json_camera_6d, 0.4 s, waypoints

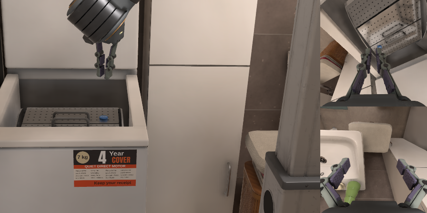R 457 -217 1545, -4 92 40, -99 0 -11, 106. L -147 -96 1417, -10 84 52, -91 -29 29, 11. Camera 1408, 4 -92 -40
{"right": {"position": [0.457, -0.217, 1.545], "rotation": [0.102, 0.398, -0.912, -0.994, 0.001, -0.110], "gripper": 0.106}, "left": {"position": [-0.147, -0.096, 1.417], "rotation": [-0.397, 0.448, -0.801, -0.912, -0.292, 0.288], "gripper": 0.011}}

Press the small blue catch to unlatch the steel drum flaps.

{"right": {"position": [0.457, -0.217, 1.545], "rotation": [0.102, 0.398, -0.912, -0.994, 0.000, -0.111], "gripper": 0.106}, "left": {"position": [-0.171, -0.080, 1.471], "rotation": [-0.676, 0.397, -0.621, -0.728, -0.490, 0.479], "gripper": 0.000}}
